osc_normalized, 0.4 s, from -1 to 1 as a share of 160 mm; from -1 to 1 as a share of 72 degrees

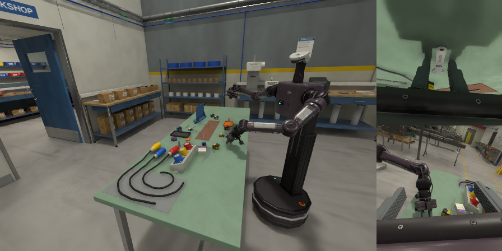R 471 -269 378, 37 93 -7, 88 -33 33, 110. L 581 -54 20, 11 -59 -80, 98 18 0, 28. Base. Camera 1129 1111 652, -15 -92 -35, -98 18 -4

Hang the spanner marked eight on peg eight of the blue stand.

[-0.003, 0.002, 0.001, 0.000, 0.000, 0.000, -1.00, 0.001, 0.001, -0.031, -0.004, -0.001, 0.000, 0.50, 0.000, 0.000, 0.000]
